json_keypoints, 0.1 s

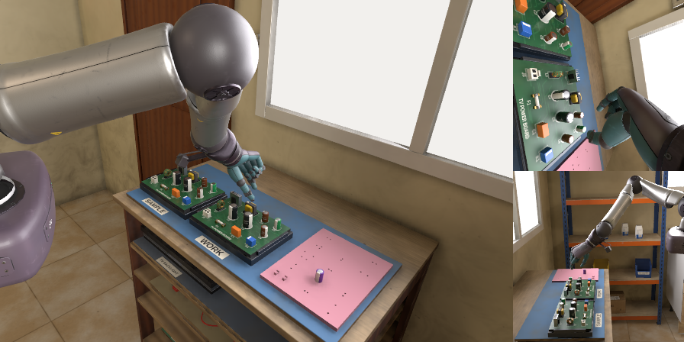R 589 167 954, 40 -27 -88, 56 83 0, 28, tips 15 17 125, 15 76 126, 6 44 74, -10 40 66, -22 39 60. Camera 216 -527 1407, 43 78 -45, 89 -46 6
{"arm": {"points": [541.5, 199.4, 1058.7, 576.1, 147.2, 953.6, 602.9, 186.8, 953.6], "thumb": [14.8, 17.2, 124.5], "index": [15.1, 76.1, 125.7], "middle": [6.4, 43.9, 74.2], "ring": [-9.8, 40.1, 65.8], "little": [-21.6, 39.0, 59.9]}}

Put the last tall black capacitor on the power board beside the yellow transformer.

{"arm": {"points": [583.8, 171.3, 1081.3, 620.8, 126.9, 973.5, 641.9, 169.3, 973.7], "thumb": [14.8, 17.3, 124.5], "index": [15.2, 77.1, 125.6], "middle": [6.4, 43.9, 74.3], "ring": [-9.9, 39.9, 65.4], "little": [-21.4, 39.1, 60.0]}}
